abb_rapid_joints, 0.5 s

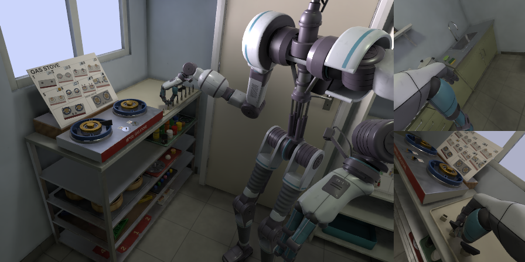R joints -15 14 72 111 49 -76 -26, 165 -769 59, 6 -4 -100, 87 -50 7, 1, tips 22 47 153, 30 68 154, 6 69 154. L joints 69 92 -64 131 61 -58 47, 520 422 292, 0 0 -100, -100 0 0, 119, tips 22 14 152, 30 -130 154, 6 -130 154. Torso joints 552. Base. Camera 956 574 755, -53 -68 -50, -81 58 7
T_ROB_R: MoveAbsJ [-15.1,13.8,72.4,111.4,49.5,-75.6,-25.9], vmax, fine, tool0;
T_ROB_R: g_MoveTo 1.1;
T_ROB_R: Set_thumb [21.6,46.9,152.7];
T_ROB_R: Set_index [30.2,68.2,154.2];
T_ROB_R: Set_middle [5.9,68.6,154.1];
T_ROB_L: MoveAbsJ [69.3,92.2,-63.5,130.6,61.2,-57.9,47.5], vmax, fine, tool0;
T_ROB_L: g_MoveTo 119.0;
T_ROB_L: Set_thumb [21.6,13.6,151.9];
T_ROB_L: Set_index [29.9,-129.6,153.6];
T_ROB_L: Set_middle [5.8,-130.1,154.5];
Set_torso [551.6];
Set_base [0.0,0.0,0.0];

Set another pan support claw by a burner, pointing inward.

T_ROB_R: MoveAbsJ [-14.2,18.3,72.5,116.0,49.4,-81.7,-19.7], vmax, fine, tool0;
T_ROB_R: g_MoveTo 0.0;
T_ROB_R: Set_thumb [24.2,67.2,145.5];
T_ROB_R: Set_index [29.0,56.6,149.9];
T_ROB_R: Set_middle [5.9,61.9,151.2];
T_ROB_L: MoveAbsJ [69.4,92.2,-63.4,130.6,61.3,-58.0,47.5], vmax, fine, tool0;
